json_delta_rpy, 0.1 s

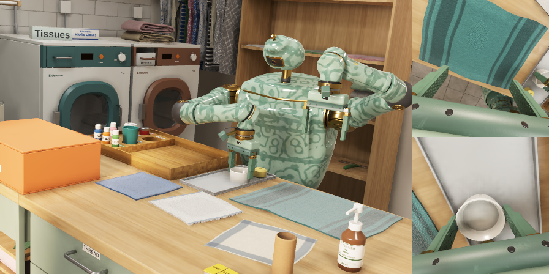R 463 10 35, 0 0 -100, -30 -95 0, 79. L 516 297 234, 1 1 -100, -4 -100 -1, 110. Base. Camera 2022 754 545, -85 -48 -22, -51 86 8

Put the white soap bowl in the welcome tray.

{"right": {"position": {"x": 0.0, "y": -0.1, "z": 5.0}, "grip": 0.68}}
